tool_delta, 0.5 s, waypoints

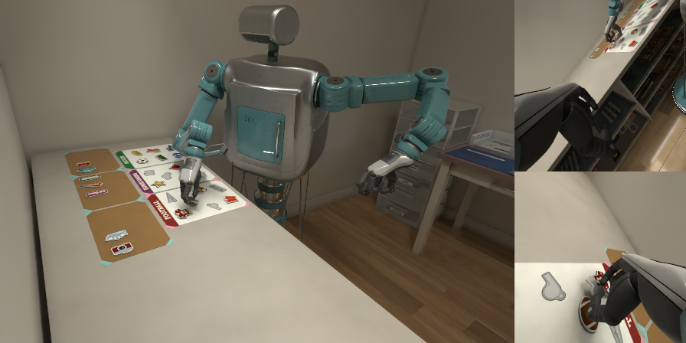R -177 509 865, 0 100 0, -25 0 -97, 12, tips 18 27 107, 18 64 108, 6 45 63. L 358 403 767, 0 100 0, 95 0 33, 28, tips 16 -17 107, 16 -76 107, 6 -44 75. Base. Camera 535, 3 41 91, 100 -7 0

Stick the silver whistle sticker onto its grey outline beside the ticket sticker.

R562464511501500526488t500508497i502492496m500500500 L500500500500500500501t500500499i500500500m500500500 B500500500
